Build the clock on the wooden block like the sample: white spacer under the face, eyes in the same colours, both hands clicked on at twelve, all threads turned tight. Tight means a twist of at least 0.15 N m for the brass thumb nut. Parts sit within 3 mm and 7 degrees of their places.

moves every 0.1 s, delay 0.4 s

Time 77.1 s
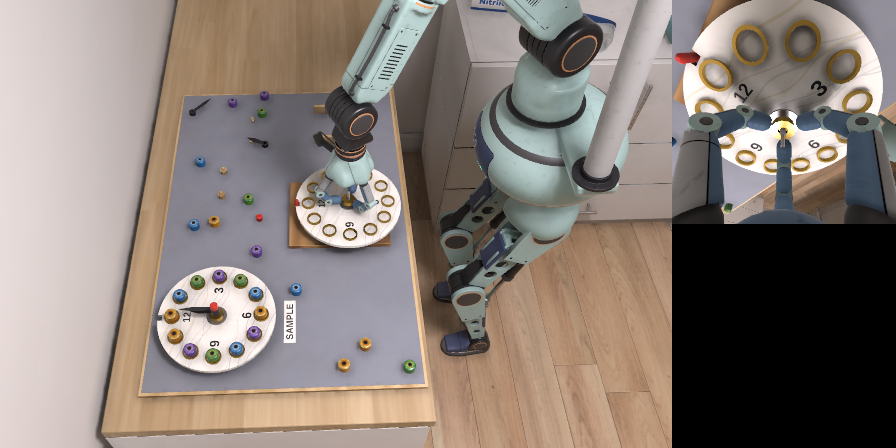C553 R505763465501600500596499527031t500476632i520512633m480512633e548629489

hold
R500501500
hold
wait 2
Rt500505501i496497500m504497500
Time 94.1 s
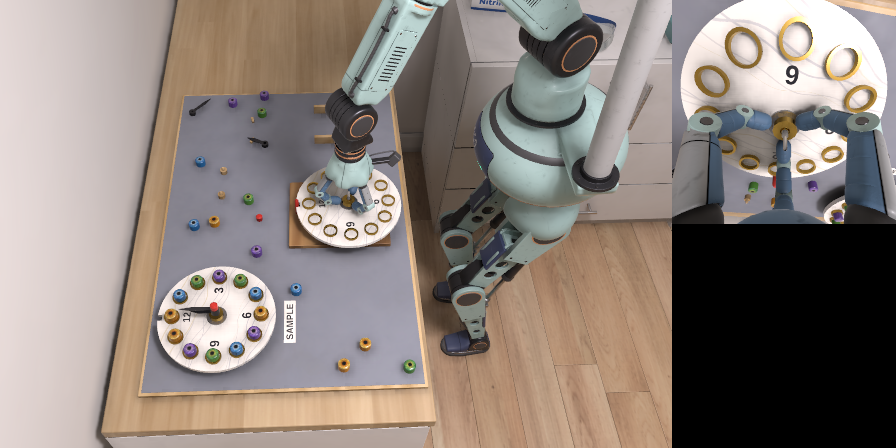C553 R505764465500600500477500403031t500476632i520511632m480511633e547630489

R500500500501454500500
R500500500500464500500
R500500500500478500500
R500500500500491500500
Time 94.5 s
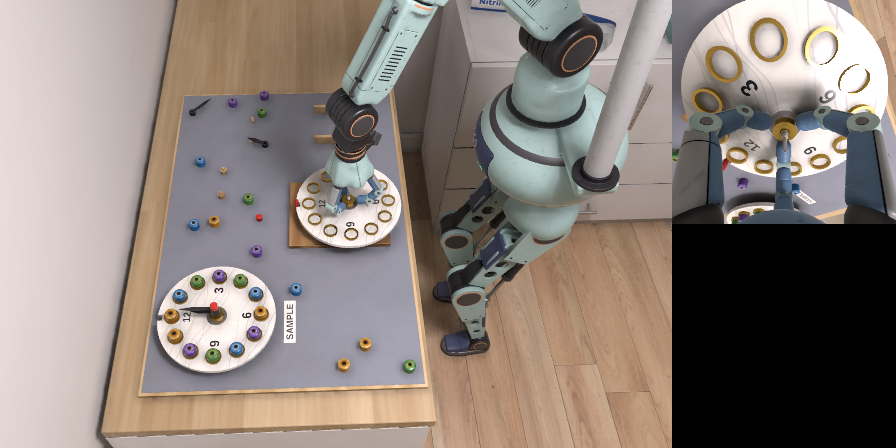C553 R505764465500600500551500414031t500476632i520511632m480511633e548630489

R500500500500498500500
hold
hold
Rt500505500i496498500m505498500
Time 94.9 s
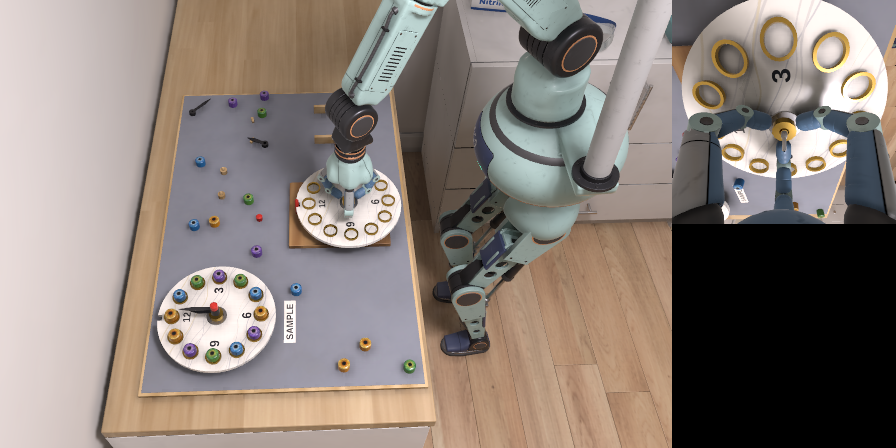C553 R505764465500600500588500453031t500476632i520511632m480511633e547630489

hold
Rt500505500m505498500
Rt500504500i496498500m500500499
Rt500501499i497498498m504498497
Rt500505496i490494494m511494493
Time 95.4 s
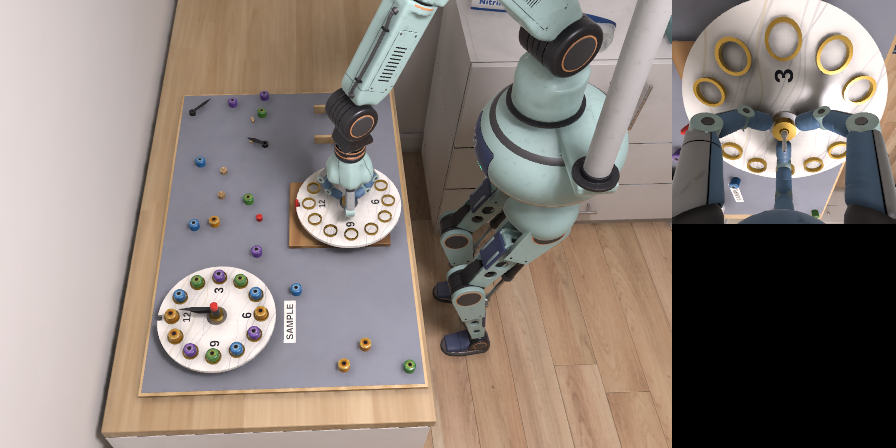C553 R505764465500600500589500455027t500479632i518511632m481511633e547630489

Rt500507494i488493491m514492490
Rm513492491
R500499501500506500500m513493492
R500499501500516500500t500507496
R500499501500530500500t500508495i487493491m514492491
R500499500500544500500t500510494i485493489m515491489
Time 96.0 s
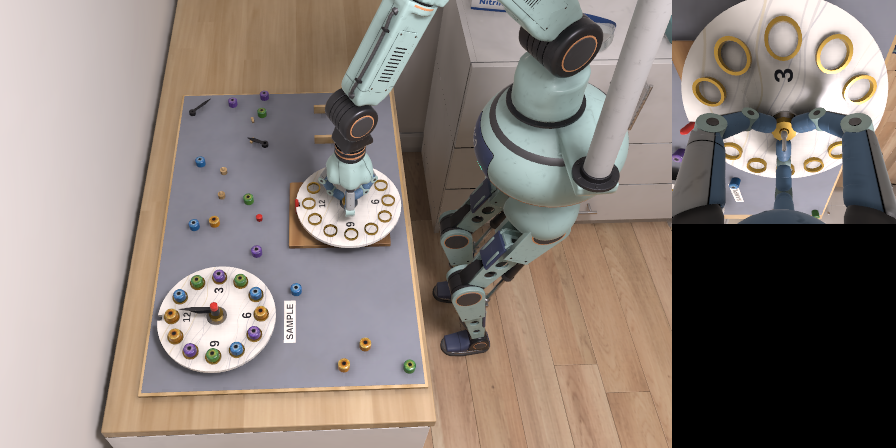C553 R505764465500600500589500454021t500482632i516509632m483509632e547630489

R500500500500552500500t500511493i484492488m517490488
R500500501499555500500
R500499501499555500500
R500499500500554500500
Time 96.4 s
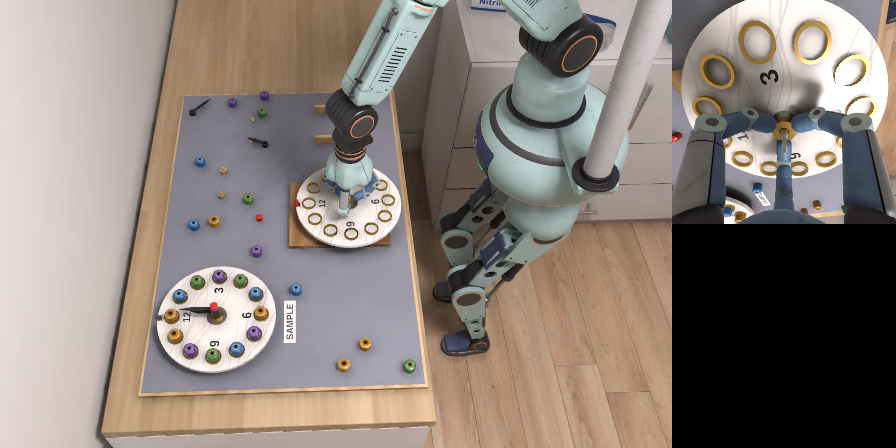C553 R505764465500600500569500428021t500482632i516508632m484509632e547630489

R500500500500555500500
R500500500500555500500
R500499501500554500500
R500499501499555500500
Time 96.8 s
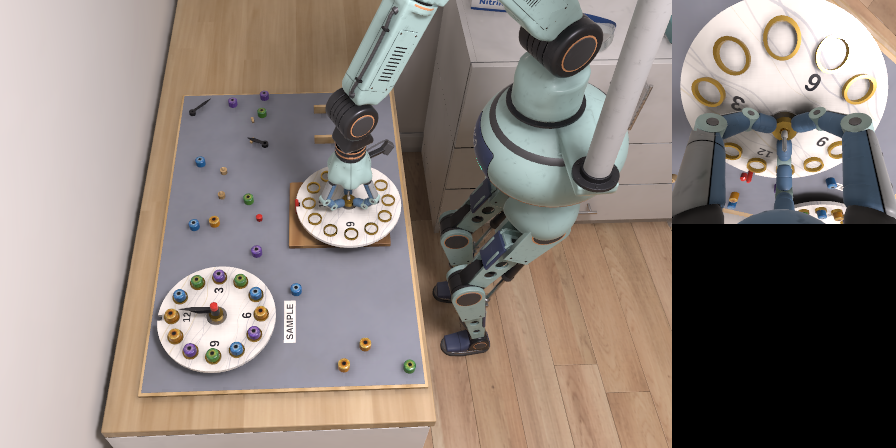C553 R505764465500600500495500400021t500482632i516508632m484510632e548630489

R500500501499555500500
R500500501500556500500
R500500500500549500500
R499500501499537500500
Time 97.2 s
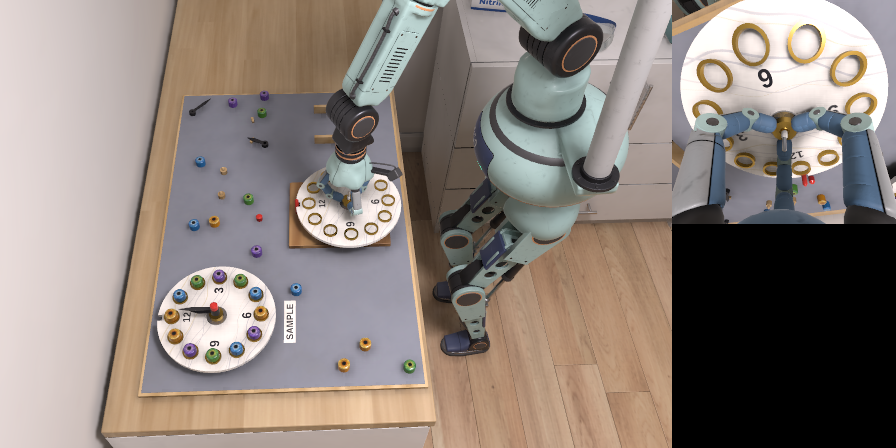C553 R505764465500600501423500436021t500482632i516508632m484510632e548630489

R499500501499523500500t500509494i484494489m514490489
R500500501500510500500t500508495i486495491m511492492
Rt500509494i484495489m512491490
Rt500510494i482494488m514490489
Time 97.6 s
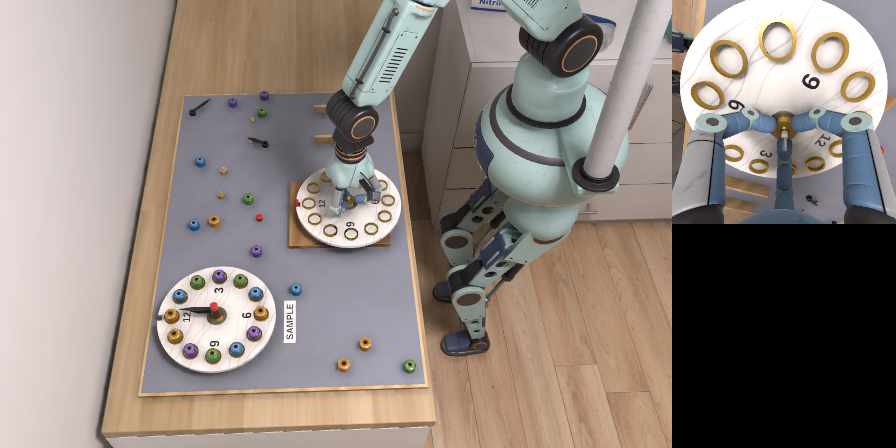C553 R505764465500600500400500506021t500482632i516508632m484510632e548630489

R500499501500500500500t500511493i482494487m515489488
R500499501500512500500
R500500501500533500500
R500500501500548500500
R500499501500553500500
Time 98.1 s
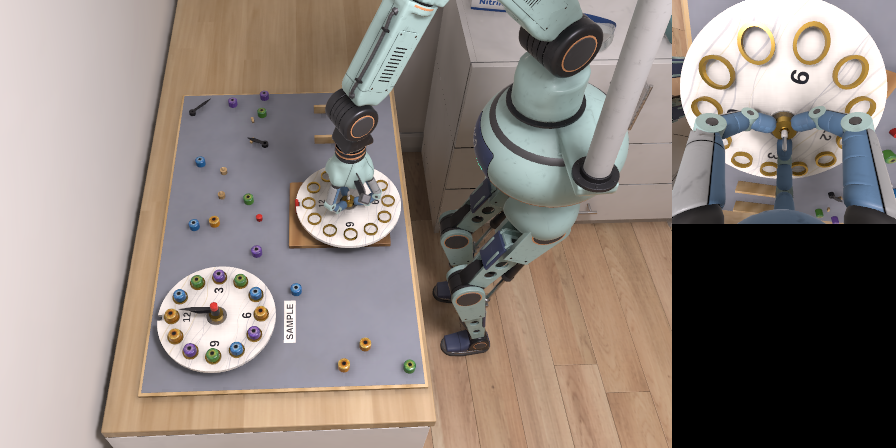C553 R505764465500600500402500521021t500482632i517508632m485510632e547630489

R500499501500541500500
R500500501500520500500i480495487m513488489
hold
Ri479498487m512486489
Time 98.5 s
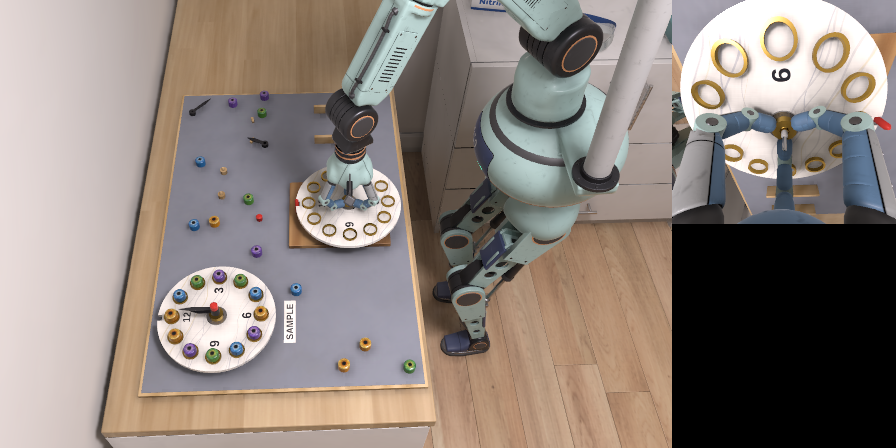C553 R505764465500600500419500559021t500482632i517508632m485510632e547630489

hold
R500500501500512500500m511486489
R500500501500534500500i478499487m511485489
R500500501500537500500
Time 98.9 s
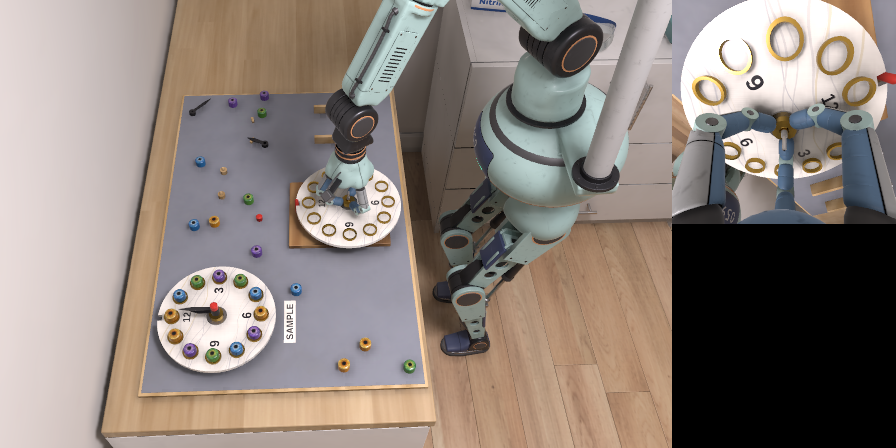C553 R505764465500600500447500585021t500482632i518505632m486511632e547630489

R500500501500520500500i477501486m511483488
Ri477504486
R501500501
Ri477505486m510481488
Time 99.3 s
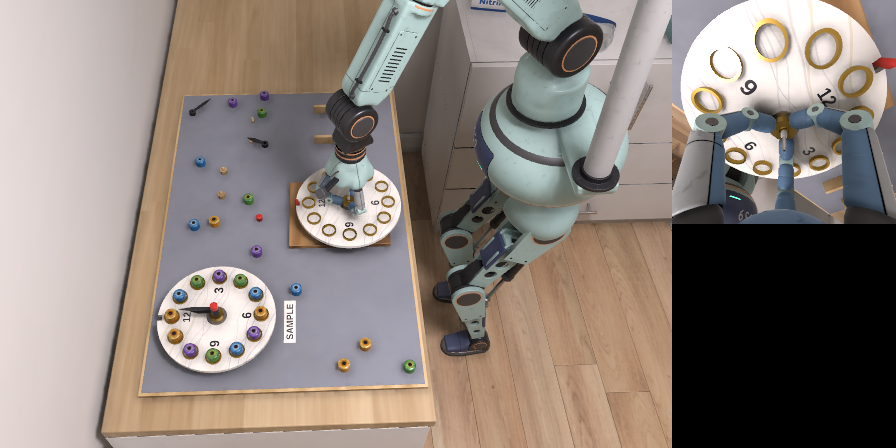C553 R505764465500600500467500595021t500482632i518504632m486512632e547630489

Rt500506497i487502494m507491495
Rt500499500i500499500m501500500
Rt500498500i502501500m498501500
Rt500496500i504502500m496502500
Rt500494500i505506500m493502500
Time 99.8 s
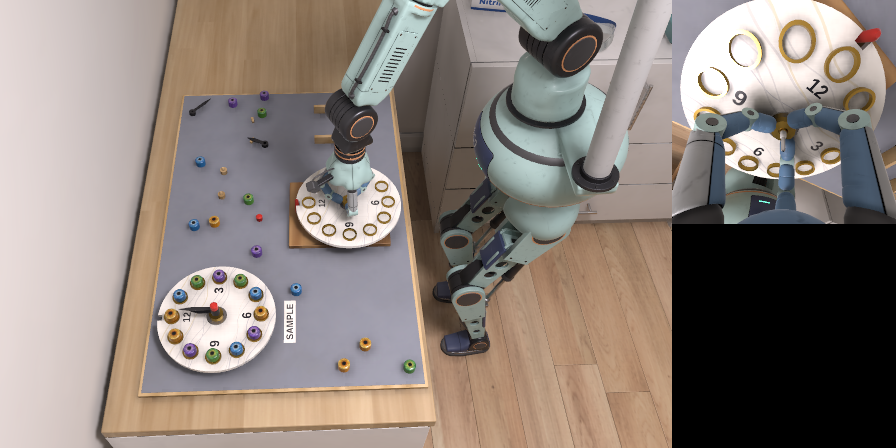C553 R504764465500600500484500599021t500482632i518503632m486513632e547630489

Rt500494500i505507500m494500500
Rt500497500i501507500
Rt500500501i499505501m498498500
R500497500m499499500
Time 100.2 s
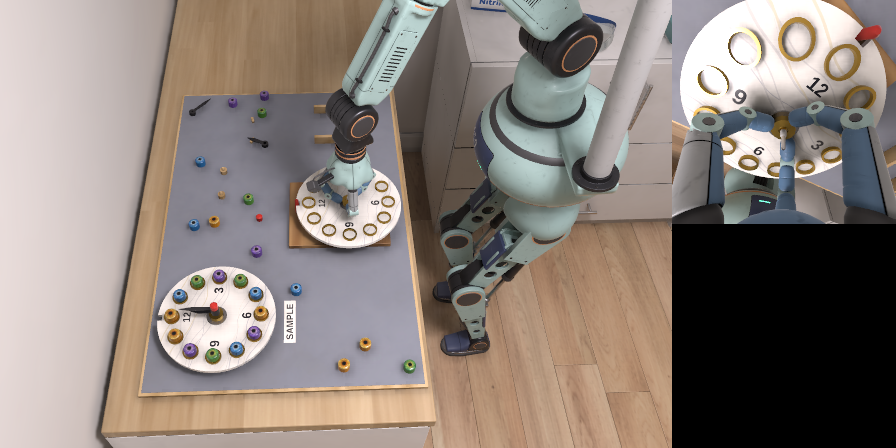C553 R505764465500600500484500599026t500479632i521503632m484514632e548630489

R500491500m499499500
R500483500i499501500
R500475500
R500473500
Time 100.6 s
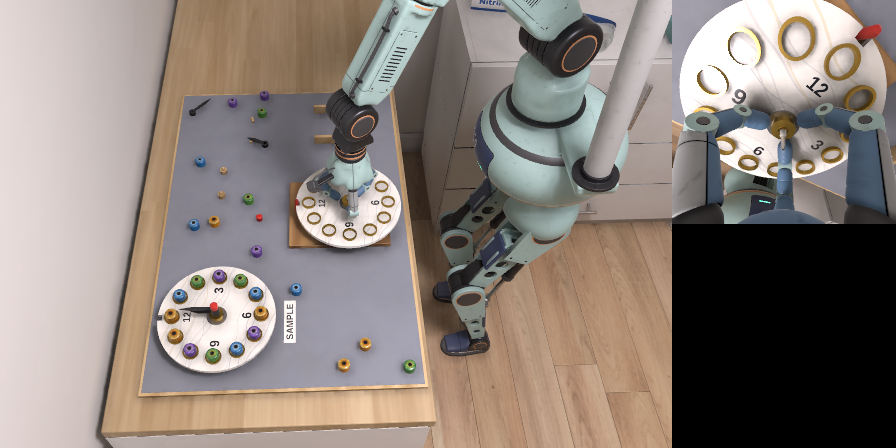C553 R505764465500600500484500599034t500475632i523511632m479513632e548630489

R500478500
R500486500
hold
hold
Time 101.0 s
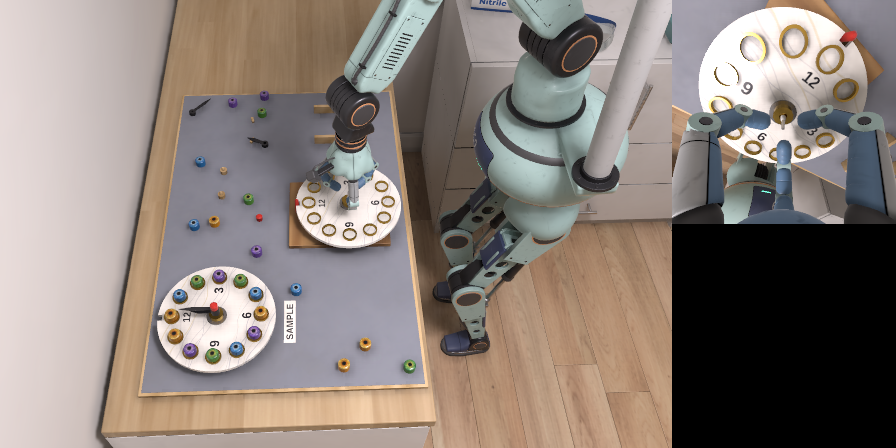C553 R505756465500600500484500599034t500475633i522512633m479512633e552626491

hold
hold
R500500500
hold
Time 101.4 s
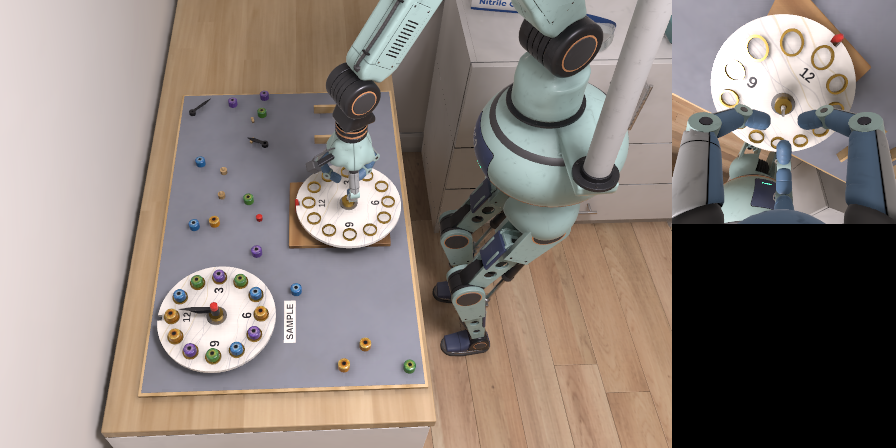C553 R505751465500600500484500599034t500475633i522513633m479512633e555623493

hold
Rt500498502i502501502m498501502
Rt500486510i512507510m487507510
Rt500469515i530517516m470518516
Rt500456512i540523512m459523512
Rt500458504i537521504m464521504
Rt500472499i523514498m477513498
hold
Ri504502499
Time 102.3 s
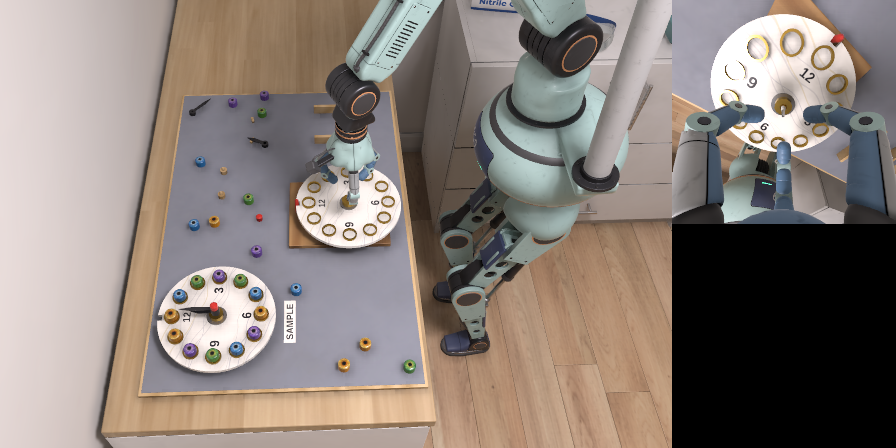C553 R505751465500600500484500599061t500461643i533519643m466519643e555623493

hold
R496498500500501500500t500512500i490494500m511494500
R490494499m511494500
R478492498500501500500t500511499i491495499m510494499
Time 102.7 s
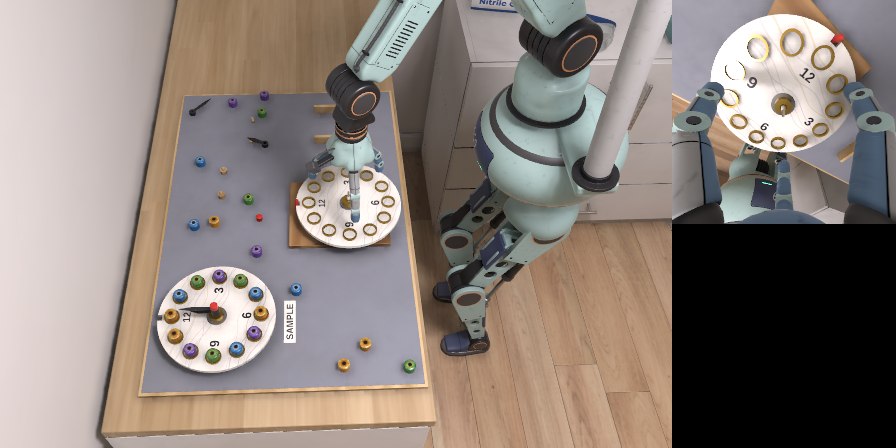C553 R505751465500600500484500599142t500419647i570540647m430540647e555623493

R464493496499502501500t500507499i492495499m509495499
R453495494499503501500t500506500i491495500m510494500
R448498494500504501500t500505500i490494500m511494500
R447500495500504502500t500505500i490494500m511494500
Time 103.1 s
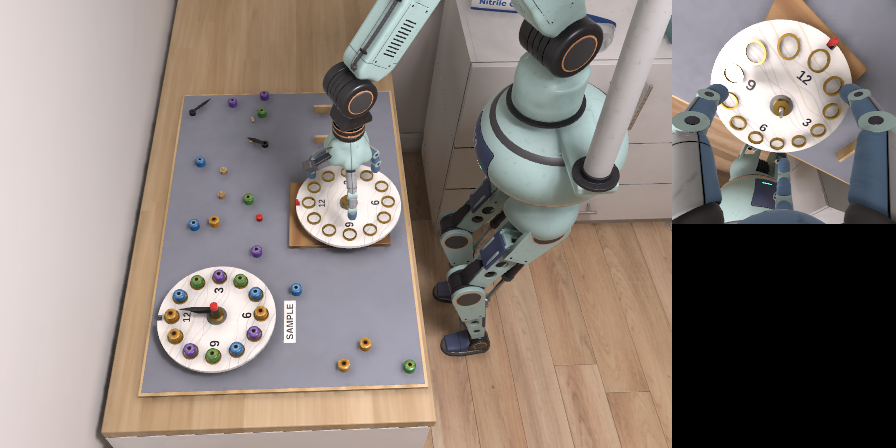C553 R503750465500600500485500599128t500428648i563536648m438536647e555623493

R448500494499504502500t500507500i490494500m511494500
R447500494499504502500t500508500i490494500m511494500
R447500494500503502500t500509500i490494500m511494500
R446502494500503502500t500509500i490494500m510494500
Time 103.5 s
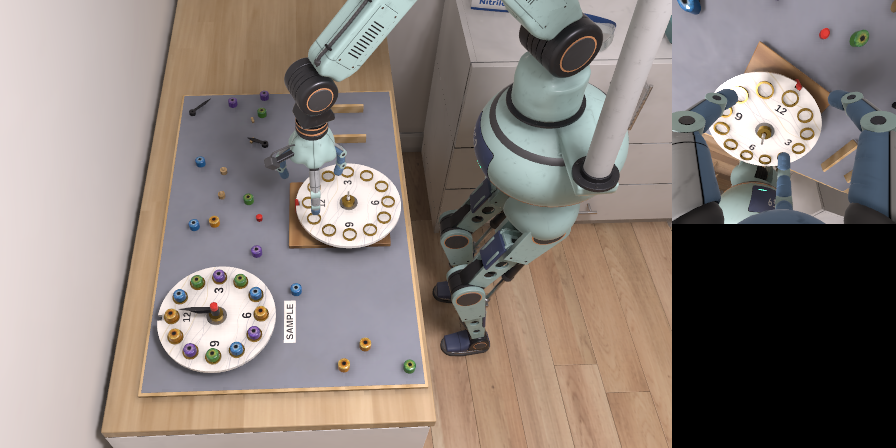C553 R484747463499600500490500599107t500436647i553530647m449529646e546631492

R446505494499504502500t500509500i489494500m510494500
R450511494499504502500t500509500i489494500m509494500
R456520495499503502500t500511500i491495500m504497500
R469525497t500512500i495497500m504498500
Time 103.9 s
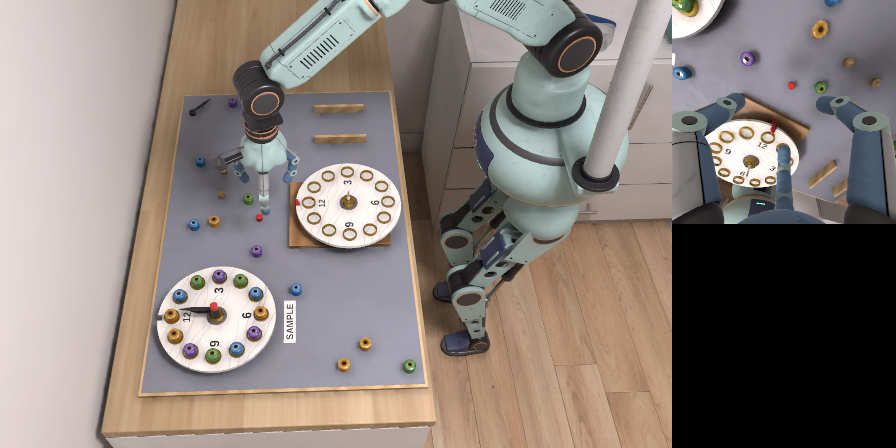C553 R460747460497600499495500600082t500445647i541524647m462522646e534645489

R484523498t500512500i497498500
R494515499t500503499i495497499m504498499
Rt500508497i487493495m513493496
R499501499t500504499i496498499m503498499
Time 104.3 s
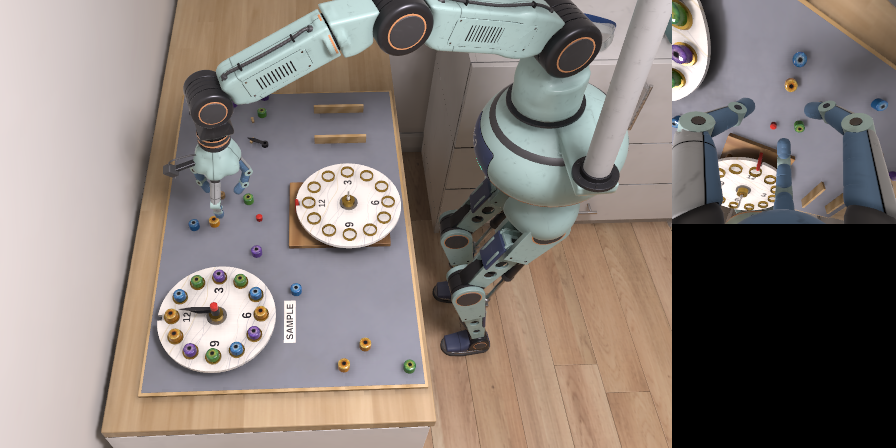C553 R439752458496600499501501600057t500456647i529517647m472516646e521670487

Rt500512497i489494495m511494496
Rt500499501i504502502m496502502
R500500500t500498501i507504502m493504502
Rt500496502m491505503
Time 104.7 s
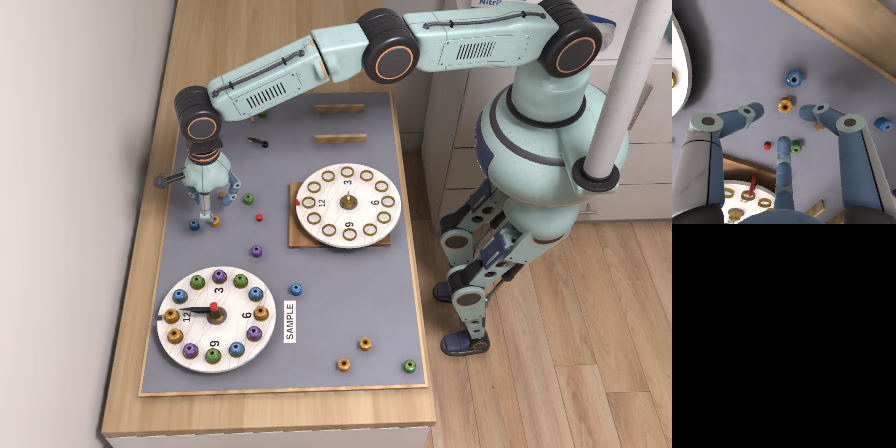C553 R435759458495600498501502600042t500466646i523513646m477514645e519681486

hold
hold
R499508501t500504500i497498500m504498500
R499517501
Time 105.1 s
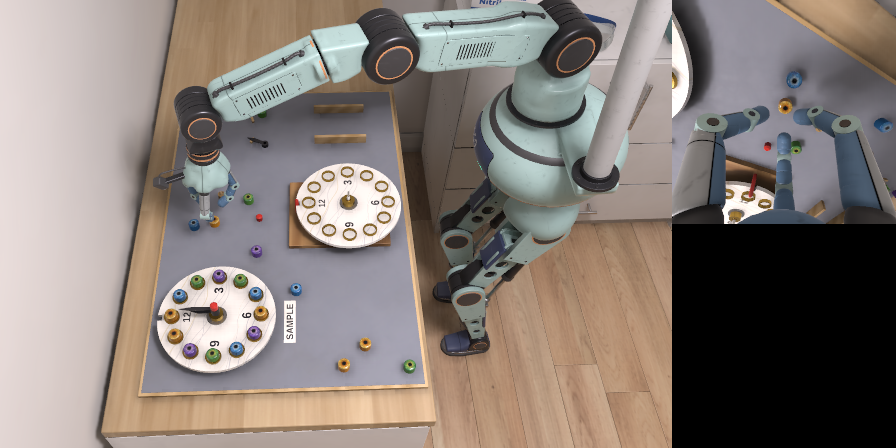C553 R435759457495600498501502600035t500471645i520512645m479512645e519682486

R499523501500501500500t500504500
R498522501t500504500i497498500m504497500
R499518500t500504500i497498500m504498500
R500511500t500504500i497498500m504498500
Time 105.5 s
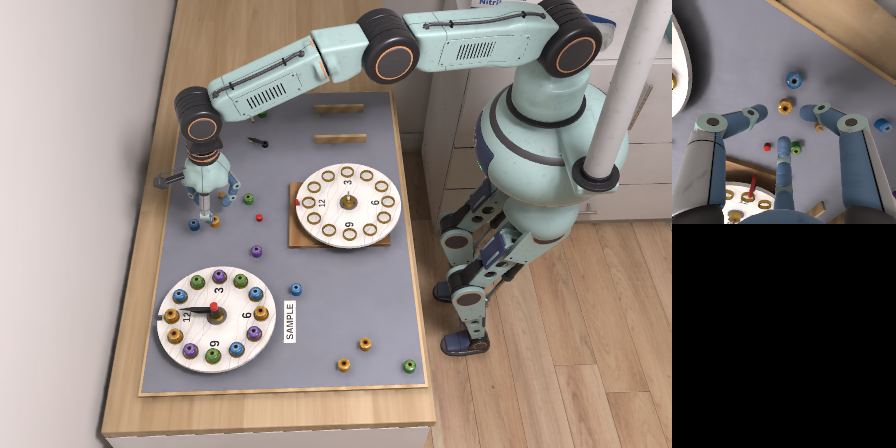C553 R434760457495600498501502600042t500471646i525514646m475515646e518682486

R500505500t500504500i497498500m504498500
Rt500504500i497498500m504497500
Rt500504500i497498500m504497500
Rt500504500i497498500m504497500
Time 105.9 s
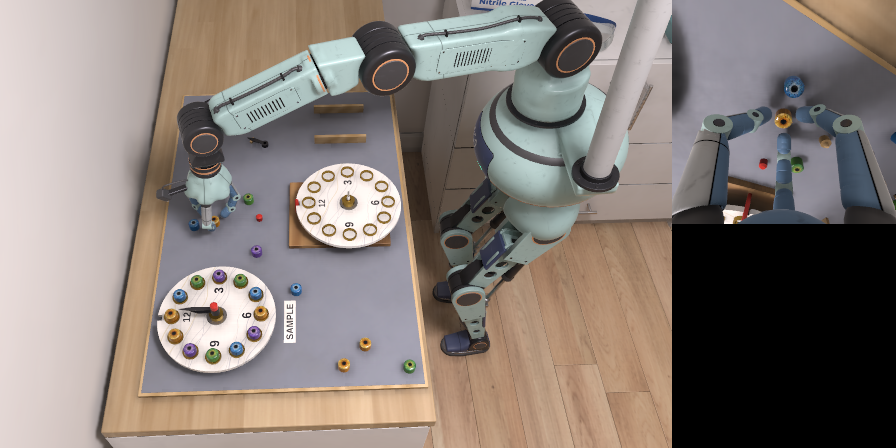C553 R434770458495600498502502600031t500476646i521512646m480512646e518689486

Rt500504500i497498500m504498500
R500499500t500499500i500501500m501500500
R500495500t500503498i496498498m505497497
R500490500t500506497i492496496m509495495
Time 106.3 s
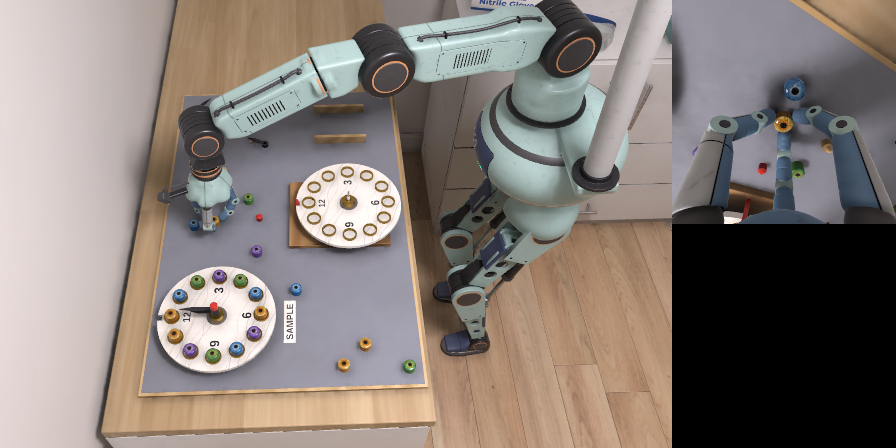C553 R434771458495600498502502600022t500481646i517510646m484509647e517689486

R501484500t500509497i489494495m511493494
R504478500t500508497
R511470501
R520465502
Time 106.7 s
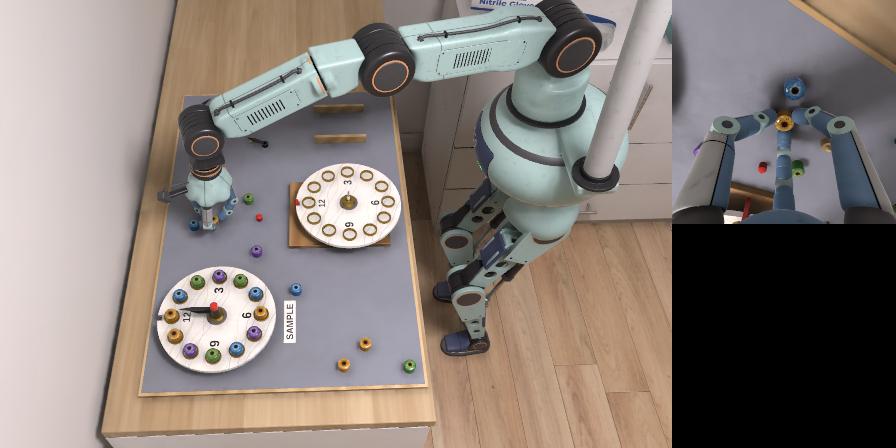C553 R434770458495600498502502600020t500482646i517509646m486508647e518689486

R532469504
R543478505
R548488506
R549495507
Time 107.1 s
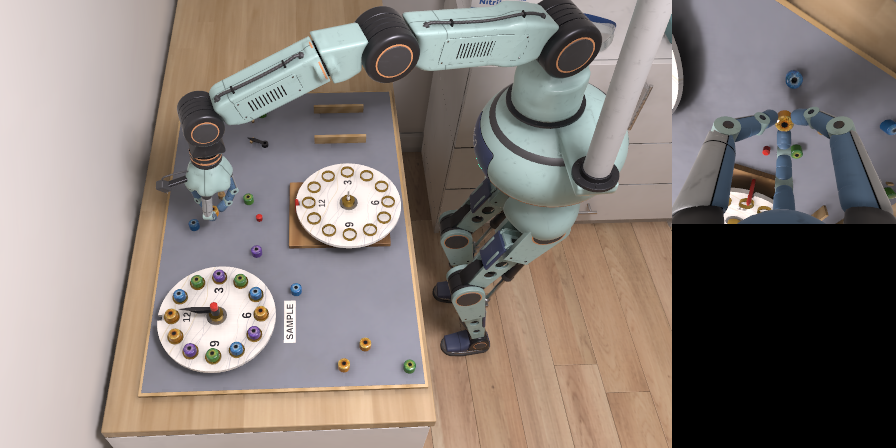C553 R436761458495600498502502600017t500483646i516509646m487508646e519678487

R550500507
R549504506
R546508506
R541511505
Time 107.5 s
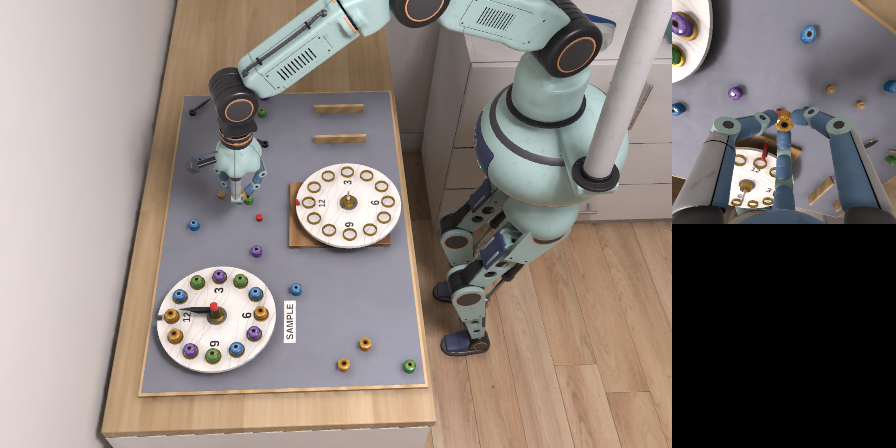C553 R453750460494600498502502600017t500483646i516509646m487508646e530650489

R527513503
R513513502
R505509501
hold
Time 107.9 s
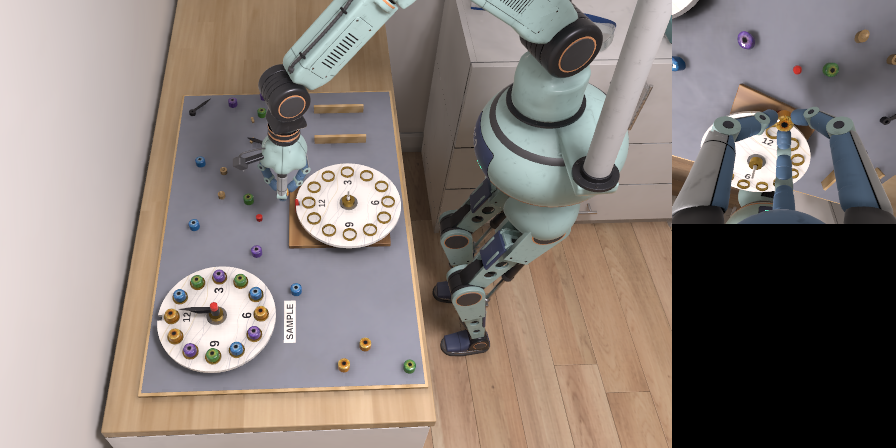C553 R474752463494600498502502600017t500483646i516509646m487508646e541636491

hold
hold
hold
R502502500
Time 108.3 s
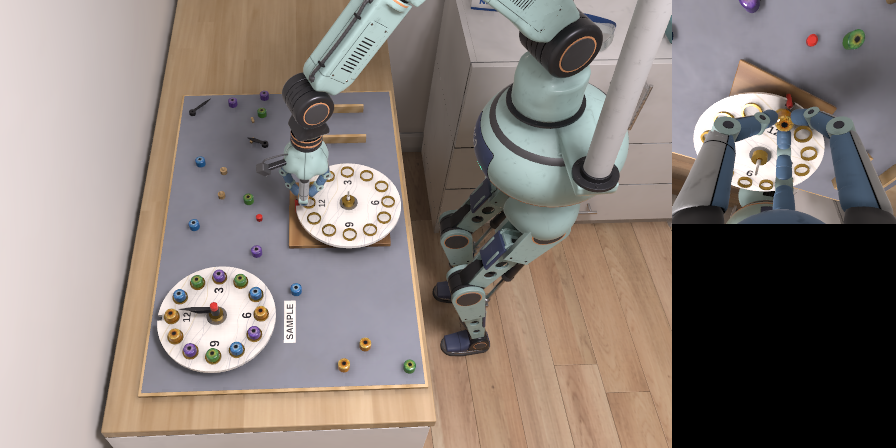C553 R482757464495600498502502600017t500483646i516509646m487508646e543634491

R504505501
R504506501
R504506501
R503505501
R502504501
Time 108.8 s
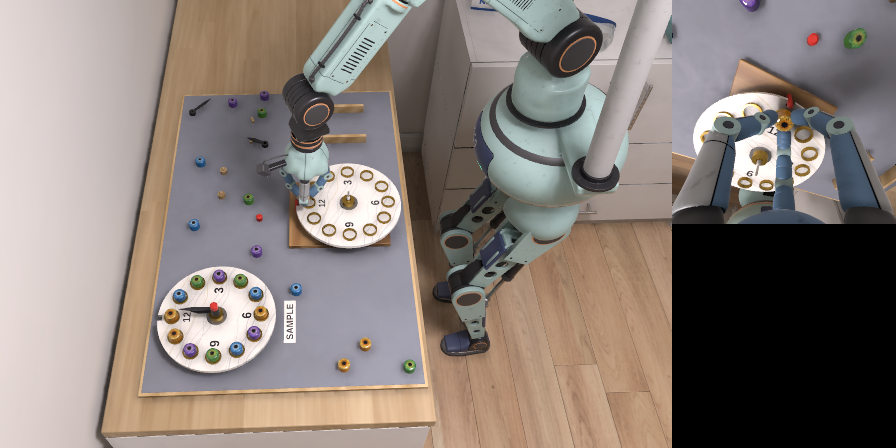C553 R483757464495600498502502600017t500483646i516509646m487508646e542634491

R501503500
hold
hold
hold
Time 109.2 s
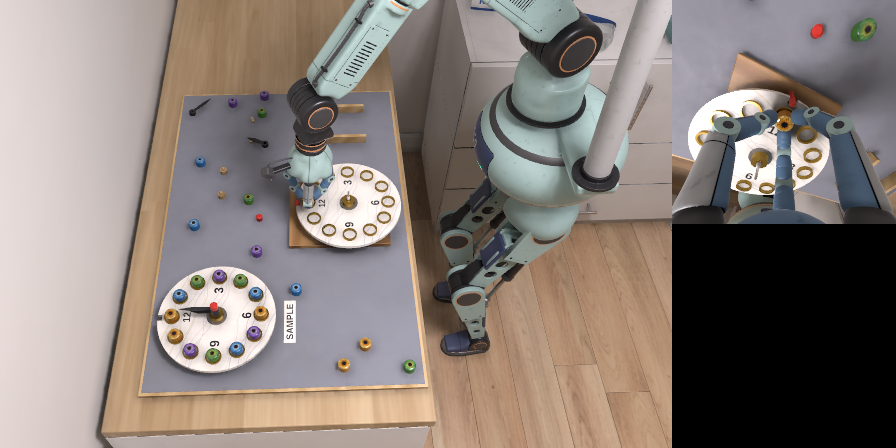C553 R484760464495600498502502600017t500483646i516509646m487508646e542634490

Rt500504499i495497498m505497498
Rt500501500i499500500m501500500
Rt500498500i502501500m498501500
Rt500496500i504502500m496502500
Rt500491500i508504500m491505500
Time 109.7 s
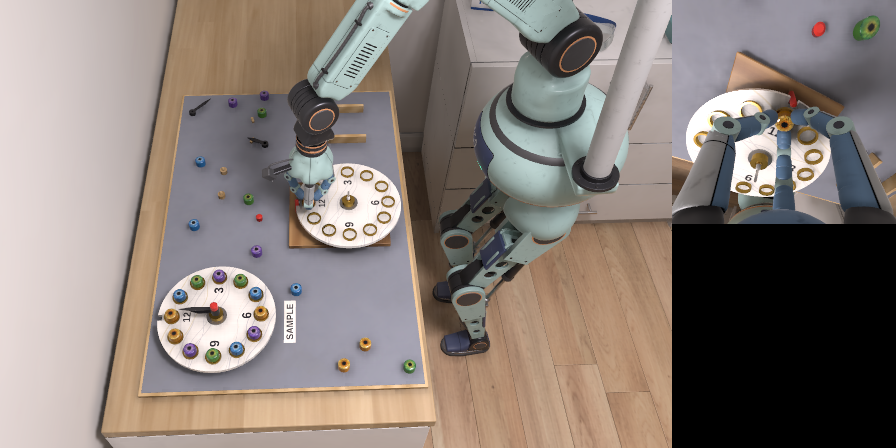C553 R484760464495600498502502600017t500483646i516509646m487508646e542635490

R500499500t500491500i507504500m491505500
R500494500t500494500i504503500m494504500
R499488500t500498500i501501500
R494481499500498501500
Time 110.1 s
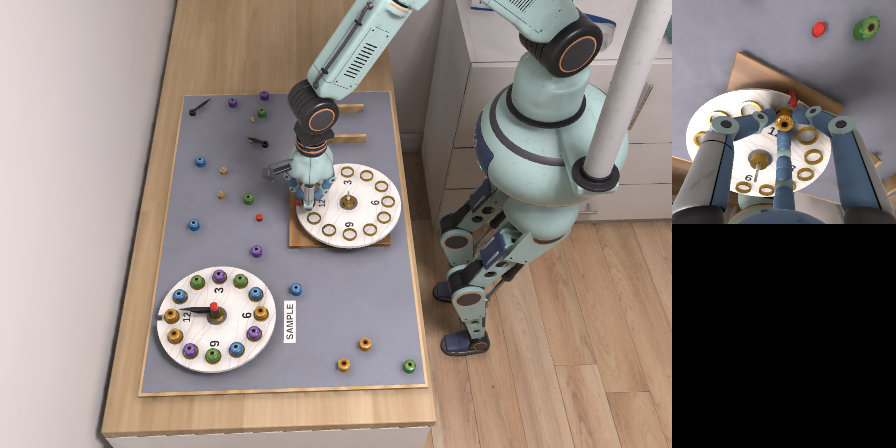C553 R484760464495600498502502600023t500480647i518510646m484509647e542635490

R487477498500494502500
R471478496500488503500
R456483494500482504500
R448491493501479505500
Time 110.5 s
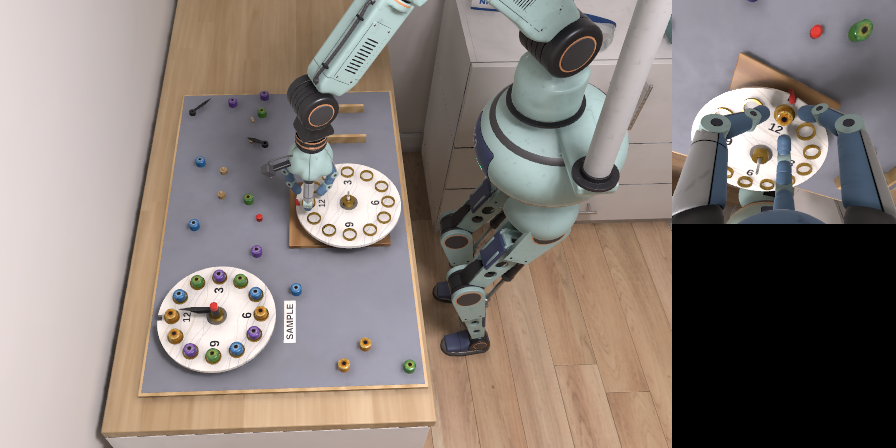C553 R484757464495600498501502600038t500473647i524513646m477514647e543633491

R446497492501478506500
R447499492501478507500
R446500492502478508500
R446503492502478508500
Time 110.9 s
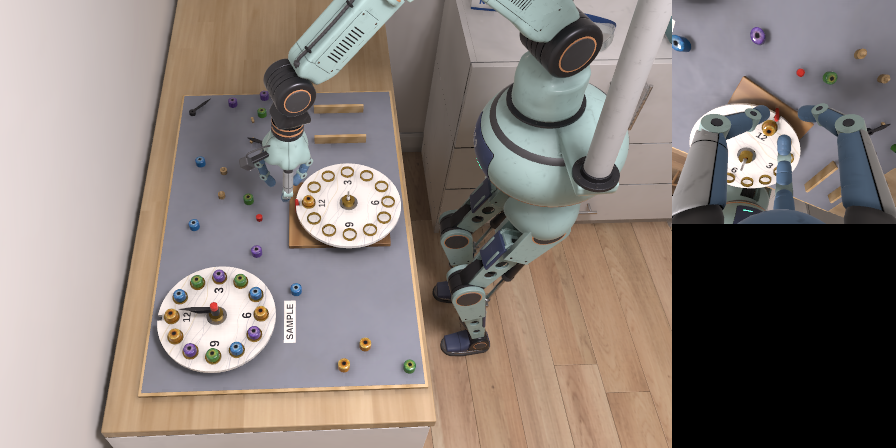C553 R469748462490599497480501598038t500473647i523513646m477514647e542634492

R446507492502478507500
R451516493502480507500
R459523494502483507500
R474525496501490505500
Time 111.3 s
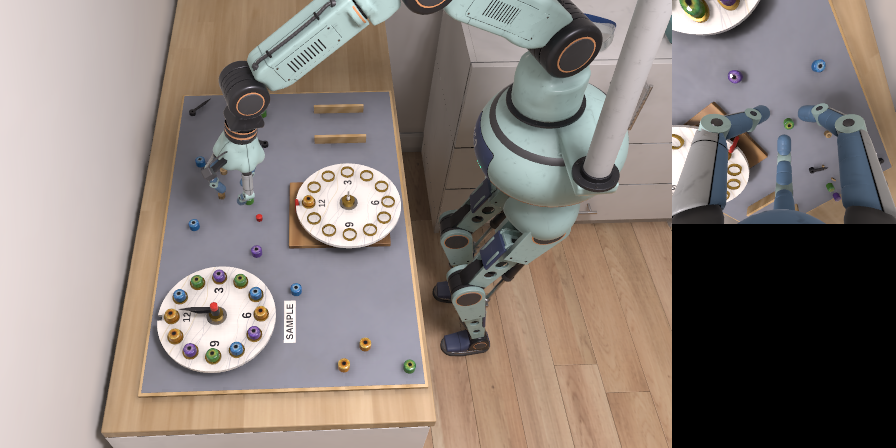C553 R445748458482598495449496586038t500473647i523513646m477514647e532648490

R488521498501496502500
R496512499
R499505499500499501500
hold
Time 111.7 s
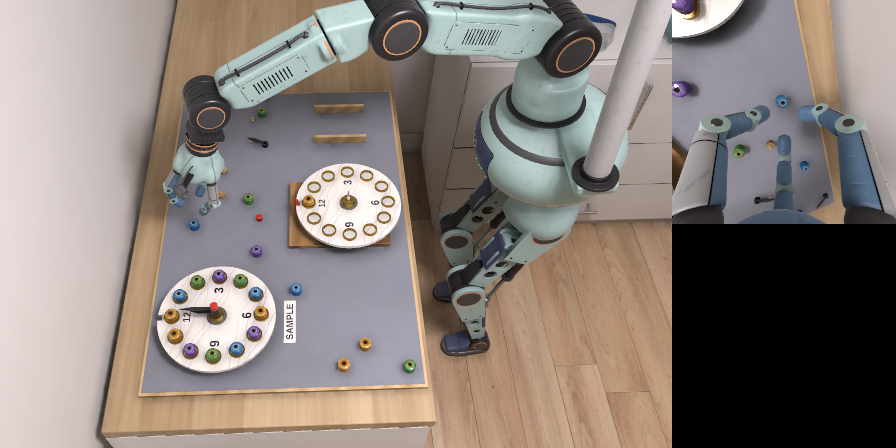C553 R426755456476597492428488568038t500473647i523513646m477514647e521670488

hold
R501500500
hold
hold
